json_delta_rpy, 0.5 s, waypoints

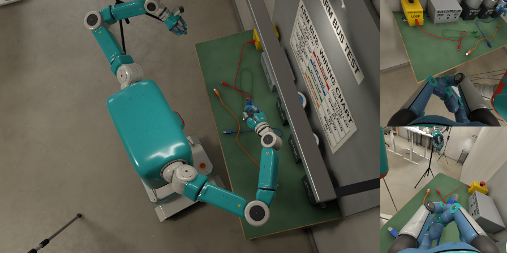R 443 -110 181, 3 97 -25, 89 -14 -43, 8, tips 0 9 112, -17 0 75, 0 30 125, 12 0 97. L 387 363 186, 43 -60 -68, 2 -74 67, 22, tips 0 -6 112, -17 0 76, 0 -41 123, 12 0 97. Base. Camera 100 -621 1577, 5 36 -93, 88 -45 -12

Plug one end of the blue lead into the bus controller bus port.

{"right": {"position": {"x": 62.2, "y": 52.9, "z": -12.5}, "rotation": {"roll": 5.7, "pitch": 24.0, "yaw": -20.6}, "grip": 0.00, "thumb": {"thumb_x": 0.0, "thumb_y": 12.5, "thumb_z": -14.9}, "index": {"index_x": -0.1, "index_y": 0.0, "index_z": 4.4}, "middle": {"middle_x": 0.0, "middle_y": -4.6, "middle_z": -1.1}, "ring": {"ring_x": 2.0, "ring_y": 0.0, "ring_z": 0.7}}, "left": {"position": {"x": 0.2, "y": 0.1, "z": -0.1}, "grip": 0.05, "thumb": {"thumb_x": 0.0, "thumb_y": -11.8, "thumb_z": -13.8}, "index": {"index_x": -0.2, "index_y": 0.0, "index_z": 4.1}, "middle": {"middle_x": 0.0, "middle_y": -0.8, "middle_z": -0.3}, "ring": {"ring_x": 1.9, "ring_y": 0.0, "ring_z": 0.4}}}
